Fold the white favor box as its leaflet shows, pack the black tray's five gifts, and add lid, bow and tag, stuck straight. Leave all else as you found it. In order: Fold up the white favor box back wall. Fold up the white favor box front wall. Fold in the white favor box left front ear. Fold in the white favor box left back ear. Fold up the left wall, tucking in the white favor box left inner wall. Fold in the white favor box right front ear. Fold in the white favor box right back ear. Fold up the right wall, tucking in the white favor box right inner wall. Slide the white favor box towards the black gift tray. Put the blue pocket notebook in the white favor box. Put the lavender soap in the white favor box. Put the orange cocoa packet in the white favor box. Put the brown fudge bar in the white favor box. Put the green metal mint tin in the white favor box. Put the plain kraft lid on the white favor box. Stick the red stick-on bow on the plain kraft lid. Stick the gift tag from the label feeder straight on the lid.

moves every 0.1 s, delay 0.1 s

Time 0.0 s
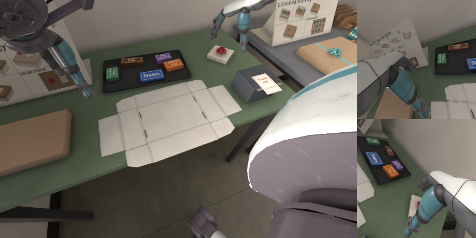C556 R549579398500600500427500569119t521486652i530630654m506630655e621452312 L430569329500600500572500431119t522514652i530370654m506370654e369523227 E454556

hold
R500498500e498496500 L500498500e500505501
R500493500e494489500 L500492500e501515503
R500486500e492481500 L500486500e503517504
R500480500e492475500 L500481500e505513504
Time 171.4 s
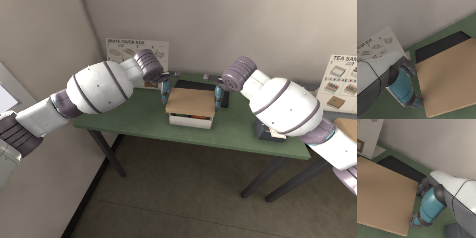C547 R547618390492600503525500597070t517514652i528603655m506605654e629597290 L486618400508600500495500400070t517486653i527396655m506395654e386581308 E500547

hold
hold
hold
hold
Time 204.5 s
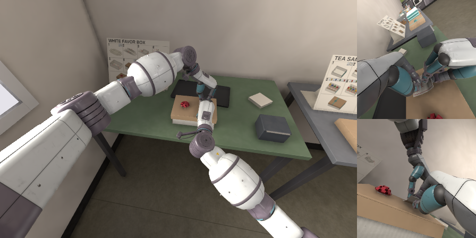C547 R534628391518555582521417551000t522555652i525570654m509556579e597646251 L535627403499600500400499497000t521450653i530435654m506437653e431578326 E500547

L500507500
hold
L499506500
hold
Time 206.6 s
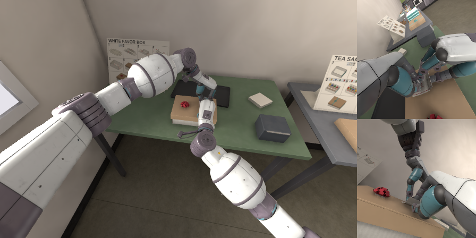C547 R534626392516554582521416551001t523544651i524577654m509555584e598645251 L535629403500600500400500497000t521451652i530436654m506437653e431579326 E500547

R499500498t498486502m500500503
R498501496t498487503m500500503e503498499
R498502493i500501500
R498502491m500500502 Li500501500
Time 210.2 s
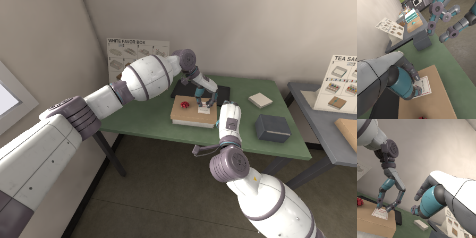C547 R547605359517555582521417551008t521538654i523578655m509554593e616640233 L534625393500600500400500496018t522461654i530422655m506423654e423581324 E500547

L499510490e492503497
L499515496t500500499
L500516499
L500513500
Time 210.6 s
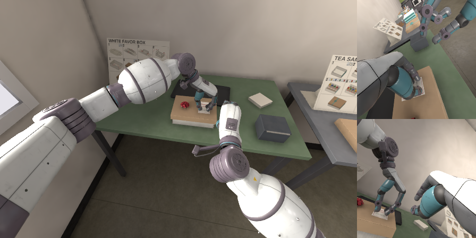C547 R547605359517555582521417551008t521538654i523578655m509554593e616640233 L533628388499600500400499497017t522461654i530423655m506423654e419582322 E500547

L500509500500501500500
hold
hold
Lt499500501
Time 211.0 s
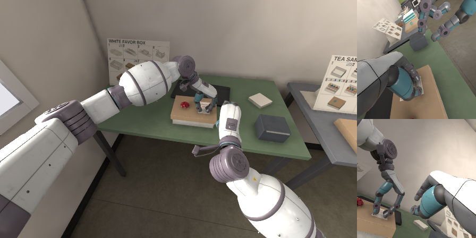C547 R547605360517555582521417551008t521538654i523578655m509554593e616641233 L533629389500600500400500497017t522461653i530424654m506423654e420583323 E500547

Li500498501
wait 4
Li501498500
R501501502 Lt498501500
R501501503
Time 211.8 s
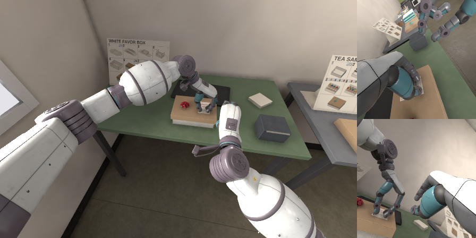C547 R547605360517555582521417551008t521538654i523578655m509554593e616641233 L533629389499600500400499497017t522460653i530424655m506423654e420583323 E500547

Li500498500
hold
Li500498501
hold
R501501501t500498500i500502500 L500506501t499506500i500495501m500496500
R502501500500499501500t500494500i499505500 L499501501i500493501
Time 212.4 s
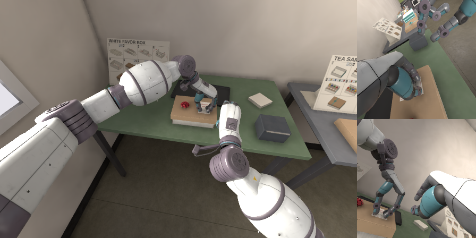C547 R547605360517555582521417551008t521538654i523578655m509554593e616641234 L533629389499600500400499497017t521461653i530423654m506423654e420583323 E500547

R502501499t500491499i499508499 L498490500500499500500t499507500
R503500498500500500500t500489499i498510499 L496477499500498500500t500504500i499494500
R504499496500501499500t500489500i498511500e505497499 L489470496501495500500m500497500
R504500495t500489500i499511500e506496497 L477472492500491500500t501504500i500497499m500494500
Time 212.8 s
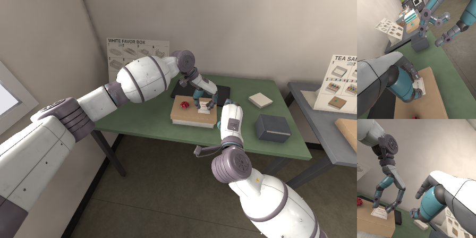C547 R548605359517555582521417551023t521528653i522588654m509554593e617640232 L532623388499600500400499495030t520467653i530416655m506419654e418581322 E500547

R504500495t500490500i499510500 L465477489500486499500t501507500i500494500m500491500
R504500496i500506500 L457482486500482499500t501510500i500491500m500490500e449493482
R504501496 L453485484499480500500t500511500i500490500m500490500e447492479
R505500496 L452484485499480500500t500510500i500491500m500491500e449492476
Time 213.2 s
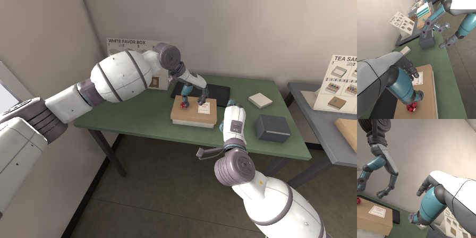C547 R551605357517555582521417551039t521517653i521599655m509554593e620638230 L516613383500600500404500472047t522475653i529408655m505408654e401578317 E500547

R505500495 L452485484500480500500t500506500e452493474
R505500495 L452484484500480500500e455491473
R504501495 L453485485499480500500e459490473
R504500496 L455485486499481500500
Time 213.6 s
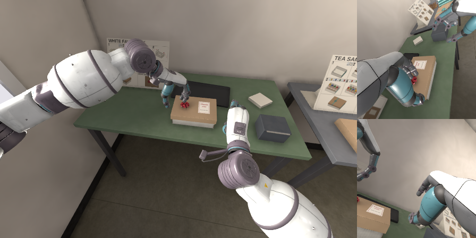C547 R553605355517555582521417551040t521517653i521599655m509554593e623637228 L495606376500600501417500444062t521483653i530401655m505401654e379574306 E500547

R504500497 L463489488499485500500
L475493492500490501500
R502501500 L487497496500494501500
L496499499
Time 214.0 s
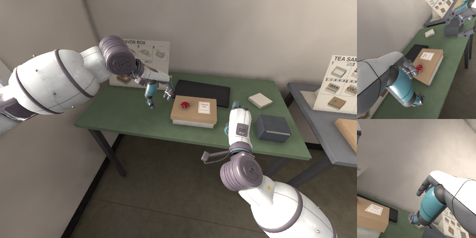C547 R554605354517555582521417551040t521517653i521599655m509554593e624636226 L481602371500600501431500428062t521483653i530401655m505401654e367571296 E500547

L500500500
hold
hold
hold
R500500499
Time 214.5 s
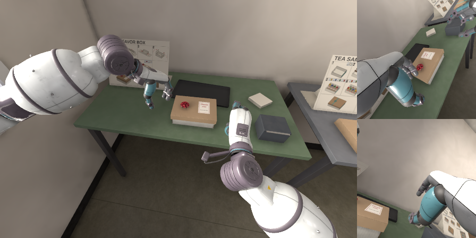C547 R554605354517555582521417551040t521517653i521599655m509554593e624636226 L480601371500600500431500427062t521483653i530401655m505401654e366571295 E500547

R499500498
hold
hold
hold
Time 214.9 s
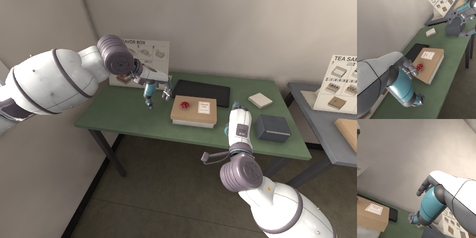C547 R554605353517555582521417551040t521517653i521599655m509554593e624636226 L480601371500600500431500427062t521483653i530401655m505401654e366571295 E500547

hold
hold
hold
hold
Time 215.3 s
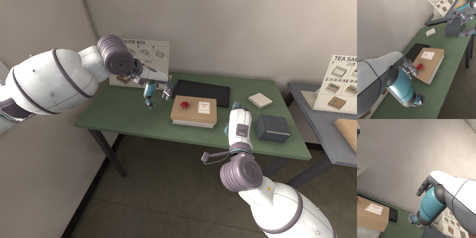C547 R554605353517555582521417551040t521517653i521599655m509554593e624636226 L480601371500600500431500427062t521483653i530401655m505401654e366570295 E500547

hold
hold
hold
hold
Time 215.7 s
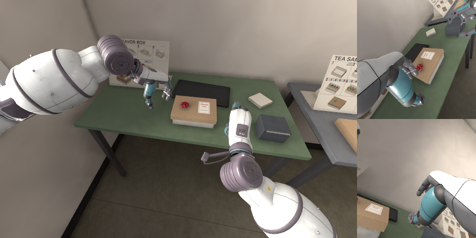C547 R554605353517555582521417551040t521517653i521599655m509554593e624636226 L480601371500600500431500427062t521483653i530401655m505401654e366571295 E500547

done
